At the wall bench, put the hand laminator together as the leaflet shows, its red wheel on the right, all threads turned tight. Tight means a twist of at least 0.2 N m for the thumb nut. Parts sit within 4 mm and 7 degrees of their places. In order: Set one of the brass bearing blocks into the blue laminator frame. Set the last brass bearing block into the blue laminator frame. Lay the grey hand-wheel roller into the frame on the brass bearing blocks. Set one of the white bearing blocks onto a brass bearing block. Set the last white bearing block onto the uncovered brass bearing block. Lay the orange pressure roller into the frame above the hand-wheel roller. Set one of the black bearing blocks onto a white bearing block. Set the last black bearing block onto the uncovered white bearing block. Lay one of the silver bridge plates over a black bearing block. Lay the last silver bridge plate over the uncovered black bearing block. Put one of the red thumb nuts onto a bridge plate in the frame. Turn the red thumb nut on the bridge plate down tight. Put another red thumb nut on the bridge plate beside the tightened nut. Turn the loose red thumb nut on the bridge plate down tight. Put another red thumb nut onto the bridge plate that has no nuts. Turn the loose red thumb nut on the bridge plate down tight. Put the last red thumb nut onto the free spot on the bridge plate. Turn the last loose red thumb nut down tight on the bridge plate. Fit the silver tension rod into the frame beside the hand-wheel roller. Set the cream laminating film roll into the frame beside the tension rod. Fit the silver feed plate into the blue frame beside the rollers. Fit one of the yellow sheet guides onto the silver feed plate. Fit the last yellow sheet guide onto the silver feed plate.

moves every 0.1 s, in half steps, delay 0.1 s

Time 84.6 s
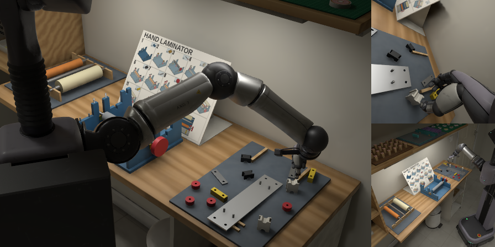C533 R584714513500600500513500599033t512516604i518562605m503562606r489563602e520631493

R496552500502494500500
R496546500
R496532500
hold
hold
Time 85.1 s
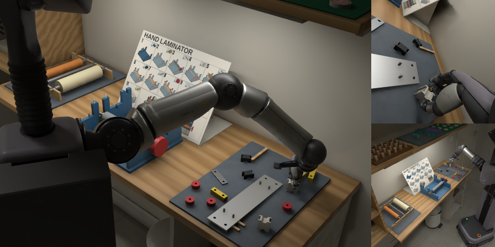C533 R584723513500600500510500600033t512516604i518562605m503562606r489563602e524636490

hold
R498498500
hold
Rt500503500i500497500m500495499r500495500
Rt500510500i500491500m500494499
Ri500495500r500494500
Rt500503500i500496500m500495500r500494500
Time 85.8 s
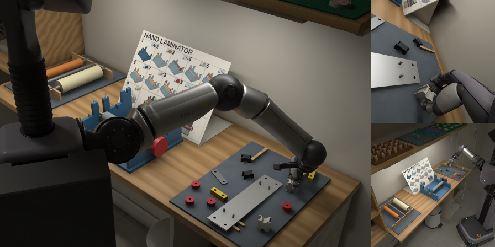C533 R584724513500600501510500600027t512519604i518559605m503559605r489560602e524637490

Rt500503500i500497500m500496500r500495500
Rt501505499i500496499m500499500
Rt503522492i499487496m500495498r500496500
Rt505534483i499481492m500491496
Ri499481492
